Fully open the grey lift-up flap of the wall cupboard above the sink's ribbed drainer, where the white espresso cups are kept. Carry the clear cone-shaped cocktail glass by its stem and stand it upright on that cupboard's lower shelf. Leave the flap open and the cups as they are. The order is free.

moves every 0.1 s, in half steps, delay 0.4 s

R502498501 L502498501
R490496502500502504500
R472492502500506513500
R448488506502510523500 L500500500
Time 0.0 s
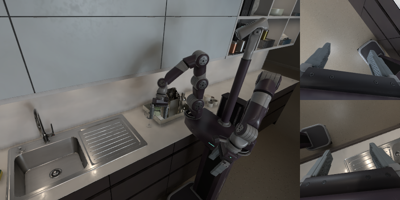C531 R521669471492592461412475459094e582576505 L584670382460592500524511597094e641576427

R427482509503514535500
R410474512504518542500
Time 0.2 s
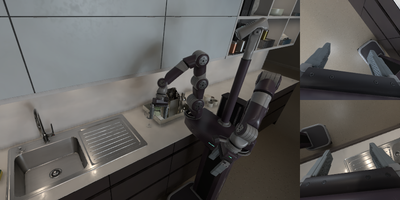C531 R521669471491592461412475459094e582576505 L584669382460592500524511597094e641576427

R399468515505520549500
R396462518506522552500
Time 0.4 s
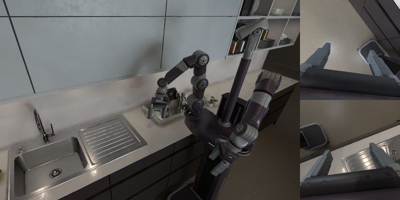C531 R517668471485591462413470462094e582576505 L584669382460592500524511597094e642576427

R396458521506524552500
R402454523505524549500
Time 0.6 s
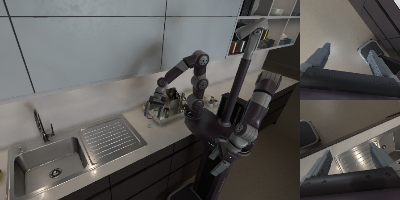C531 R509666472471589464416459466094e582576505 L584670382460592500524511597094e641576427

R413456527507524546500
R423456529508526544500
